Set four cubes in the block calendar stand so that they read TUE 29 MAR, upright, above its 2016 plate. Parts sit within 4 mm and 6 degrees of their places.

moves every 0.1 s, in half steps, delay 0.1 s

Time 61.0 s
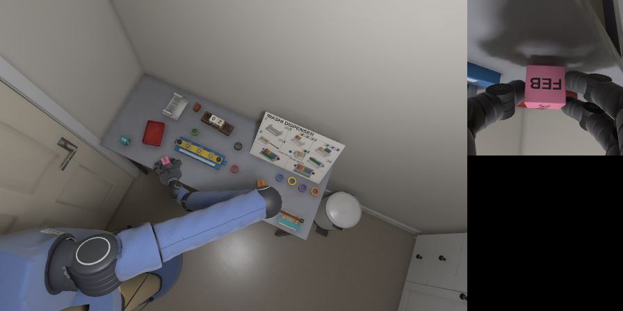C573 R417886358465562571410499457034t500471676i515528678m485528678e531763287

hold
R499506497502500501500
R499514497505500503500e498522485
R499514497e498524480
R498508496e501514484
R497504498e501506491
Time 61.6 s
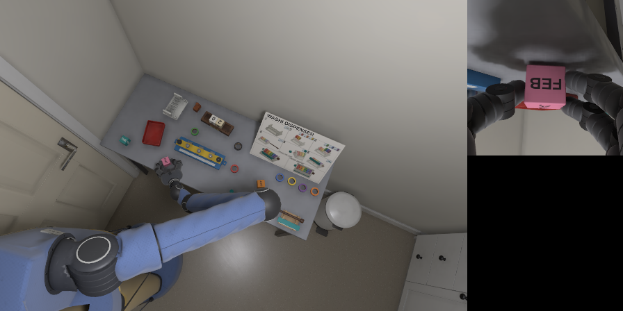C573 R417888358464560572410499457034t500471676i515528678m485528678e531766285

R498504499t500513496i500489497m500490497
Rt500504499i500496499m500497499
R498498499t500499500i500501500m500501500
Rt500498500i500502500m500502500
Rt500497500i500503500m500503500
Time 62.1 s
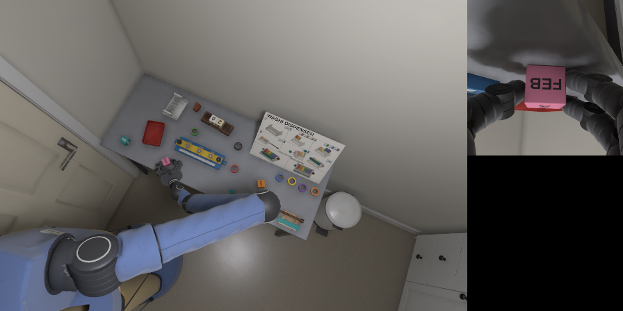C573 R417890358464560572410499457036t500470676i515529678m485529678e530767284

Rt500496500i500504500m500504500
Rt500495500i500505500m500504500
hold
Rm500502500
hold
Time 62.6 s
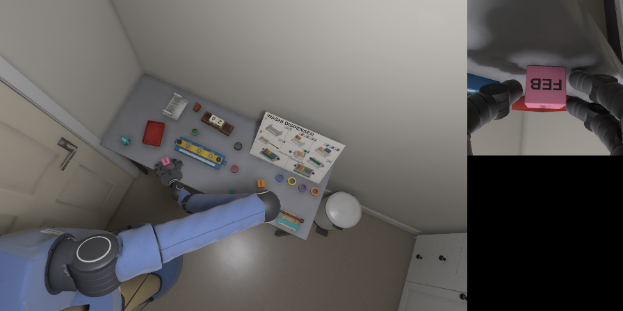C573 R417890358464560572410499457048t500464676i515535678m485534678e530767284

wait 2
R502480489t500497500i500504500m500504500
R507460481
R512438472t500497500i500503500
R513428468497500498500
R510432473491500495500
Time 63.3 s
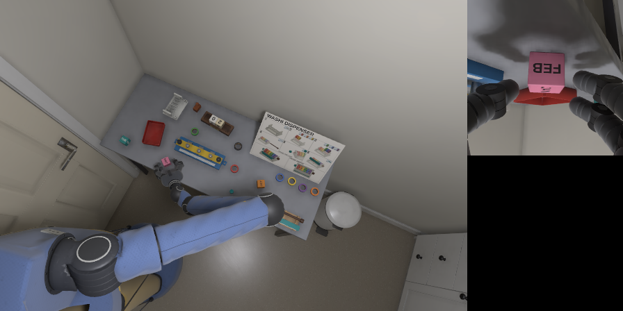C573 R418882355465560572410499457055t500461676i515538678m485538678e534763279

R504444486484500492500e523438481
R496464500477500488500e514442508
R489478510472500485500
R489486514469500486500
R492490514467500484500
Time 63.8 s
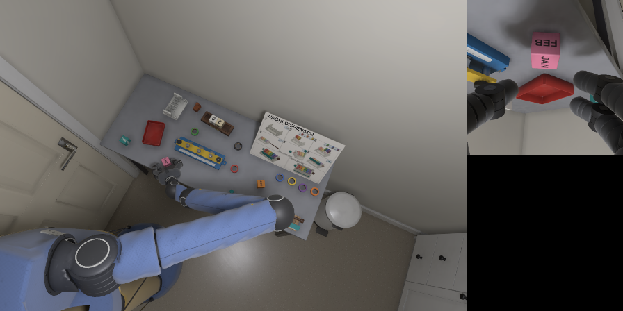C573 R419871352471573562410499457056t500460676i515538678m485539678e538749278

R493494512468498483500
R494498513472500485500
R495506511475500487500
R497510508483500489500
R498510503490500494500
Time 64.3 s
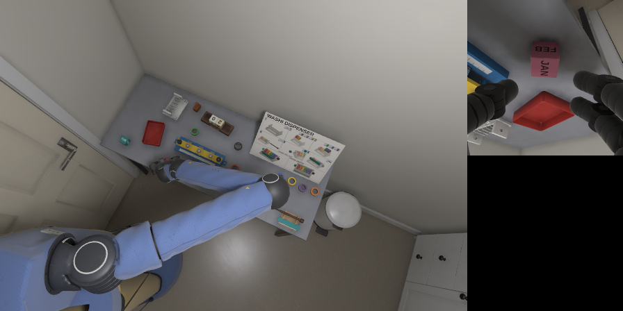C573 R418871355480588542410500457056t500460676i515538678m485539678e533743295

R498506499
hold
hold
hold
hold
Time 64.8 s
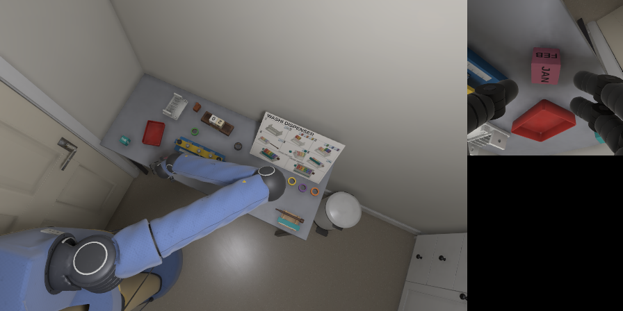C573 R418872355482591538410500457056t500460676i515538678m485539678e531742300

R496500500
hold
hold
R498498499
R496512502
